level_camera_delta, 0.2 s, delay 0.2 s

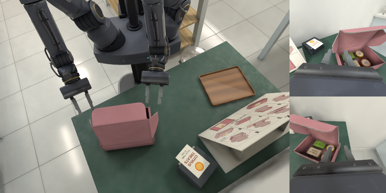R -295 682 321, 36 55 -76, -86 -12 -49, 40. L -23 695 357, -13 37 -92, -98 8 17, 40. Base. Camera 886, -7 87 48, 100 8 0

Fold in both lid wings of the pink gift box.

R505505482507503500490 L521498471508539490491 B500500500
